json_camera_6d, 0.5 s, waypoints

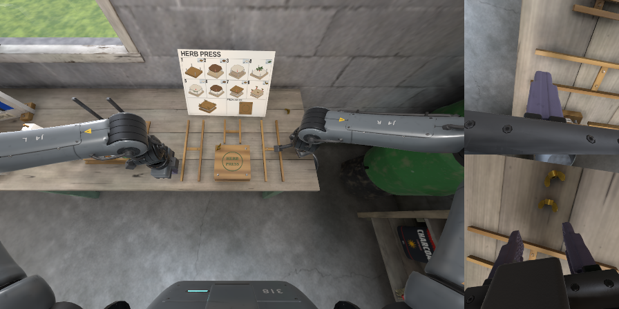R 287 -34 695, 26 6 96, 37 92 -16, 55. L -229 65 615, 0 37 93, 0 -93 37, 0. Base. Head 0 69. Camera 728, 0 -37 -93
{"right": {"position": [0.287, -0.034, 0.695], "rotation": [0.893, -0.397, -0.213, 0.370, 0.916, -0.156], "gripper": 0.055}, "left": {"position": [-0.229, 0.065, 0.615], "rotation": [-1.000, -0.003, 0.001, 0.003, -0.930, 0.368], "gripper": 0.000}, "base": [0.000, 0.000, 0.000], "head": [0.000, 1.197]}

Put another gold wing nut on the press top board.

{"right": {"position": [0.356, -0.022, 0.740], "rotation": [0.710, -0.589, -0.386, 0.500, 0.807, -0.313], "gripper": 0.055}, "left": {"position": [-0.230, 0.065, 0.615], "rotation": [-1.000, -0.003, 0.002, 0.003, -0.930, 0.368], "gripper": 0.000}, "base": [0.000, 0.000, 0.000], "head": [-0.003, 1.196]}
